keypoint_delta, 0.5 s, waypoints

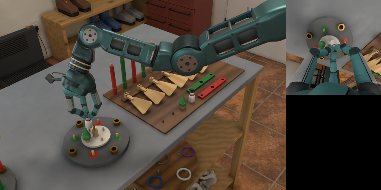R -205 585 695, 1 100 1, 70 -1 71, 4, tips 0 -5 151, 11 6 152, -11 6 152. Base. Camera 690, -3 60 80, 100 5 0

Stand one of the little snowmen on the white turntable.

R500503500502499503496500496t500504498i486495493m513496493 B500500500
